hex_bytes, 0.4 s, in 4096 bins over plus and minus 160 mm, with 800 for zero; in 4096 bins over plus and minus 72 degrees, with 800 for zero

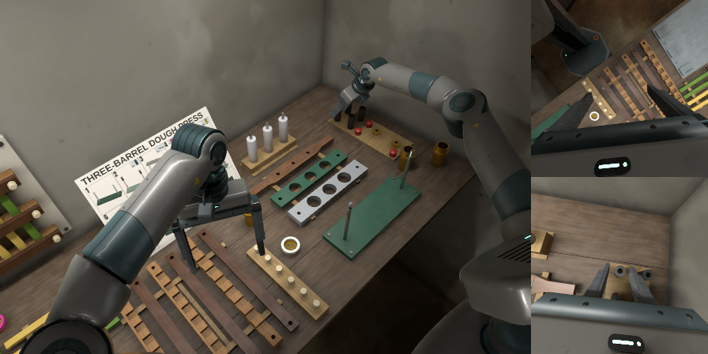R 212 943 1153, -32 88 35, 74 0 67, 46. L -119 686 404, 5 98 -19, -97 0 -26, 128. Base. Camera 997, -5 75 66, 100 6 0

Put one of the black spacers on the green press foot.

7F67FE8027FD7FF806A3B800800800800800800000800800800
